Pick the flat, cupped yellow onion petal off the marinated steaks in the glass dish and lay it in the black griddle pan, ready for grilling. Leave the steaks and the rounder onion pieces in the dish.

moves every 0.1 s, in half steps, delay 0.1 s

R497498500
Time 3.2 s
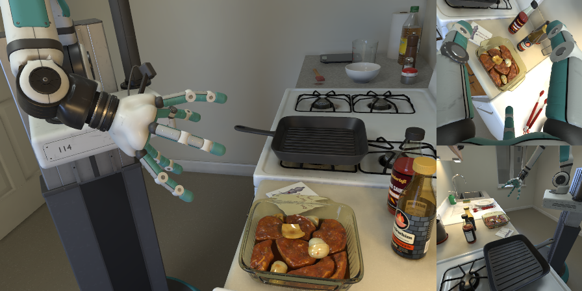C527 R486568385582554518509520402158t500410647i585472647m553573647r447573647l415472647e413458437

R502500501496500505500t500504500i496501500m498497500r502497500l504501500
R509504505491502514500t500507500i493502500m496494500r504494500l507502500
R515508507488502521500t500510500i491503500m494492500r506492500l509503500
R516510508487502523500t500510500i491503500m494492500r506492500l509503500
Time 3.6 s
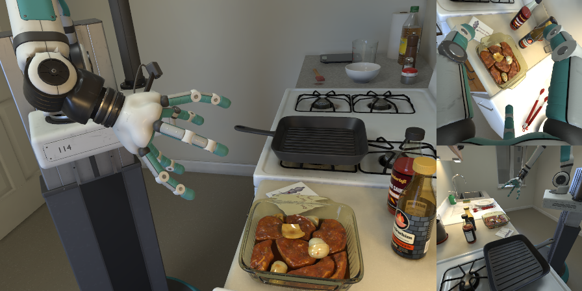C527 R488570386577562515507515401149t500418647i578474647m548567647r452567647l422474647e413457441

R518510507485502524500t500508500i490503500m494492500r506492500l510503500
R519512508486502527500t500506500i490503500m494492500r506492500l510503500
R524514509486504527500t500505500i490504500m494491500r506491500l510504500
R526516509486504527500t500506500i490504500m494491500r506491500l510504500
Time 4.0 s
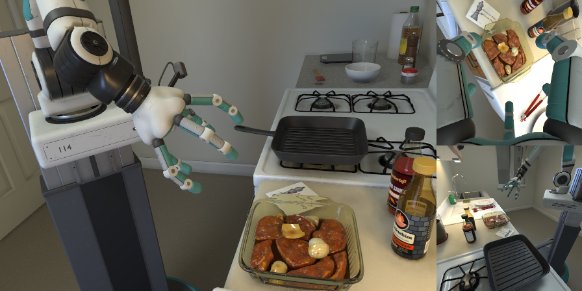C527 R493573387564577506503505400125t500427647i566478647m541556647r459556647l434478647e412456446

R529518508483502527500t500507500i490504500m494491500r506491500l510504500
R531520510482502529500t500508500i490503500m493491500r507491500l511503500
R531520510484504529500t500508500i489503500m493491500r507491500l511503500
R529520508486504527500t500508500i489503500m493491500r507491500l511503500
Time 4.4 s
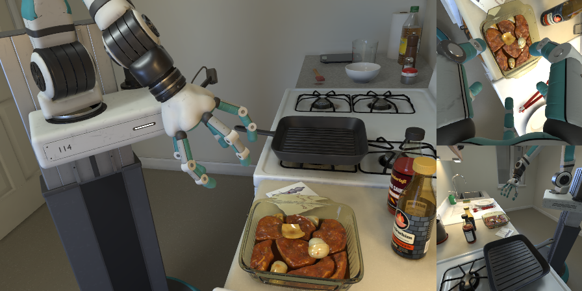C527 R499577389548588496501494400104t500436647i555482647m534547647r466547647l445482647e413456446

R528520507485502524500t500508500i489504500m493491500r507491500l511504500
R528522507486502520500t500508500i489504500m493491500r507491500l511504500
R529524508490502515500t500509500i489504500m493490500r507491500l511504500
R529528508t500510500i494502500m497495500r503495500l506502500
